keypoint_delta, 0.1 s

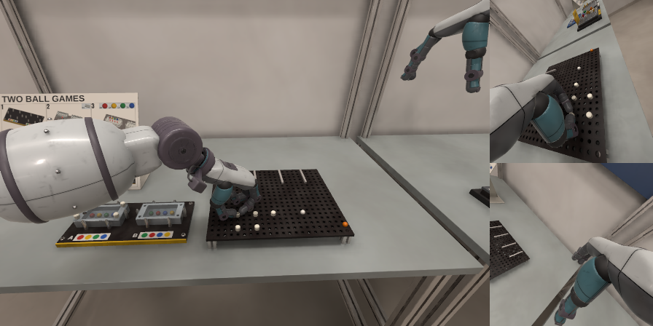R 455 108 565, 0 100 0, -39 0 92, 119, tips 21 -14 152, 30 130 154, 6 130 155. L -19 409 428, 0 100 0, -85 0 -52, 0, tips 24 -44 133, 28 -70 135, 9 -54 90. Base. Head -23 31. Camera 1246, 0 52 86, 100 0 0

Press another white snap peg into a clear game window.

Rt500500500 L500498500t501496498i500504498m500500496 B500500500
